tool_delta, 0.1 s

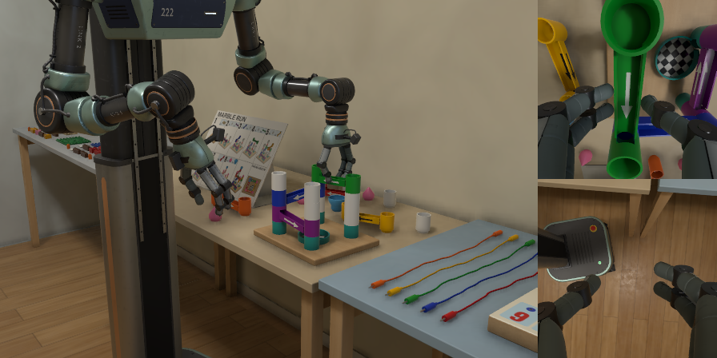R -119 331 1047, 26 94 24, 71 -1 -70, 55, tips 0 -37 146, 12 35 147, -12 36 146. L 180 393 1466, 0 100 0, -82 0 -58, 28, tips 0 23 145, 12 -22 146, -12 -22 147. Base. Camera 566, 0 26 96, 100 1 0

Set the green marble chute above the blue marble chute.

R500500500500500500501t500499500i500500500m500501500 L500498478501501499523t500515500i500485500m500485500
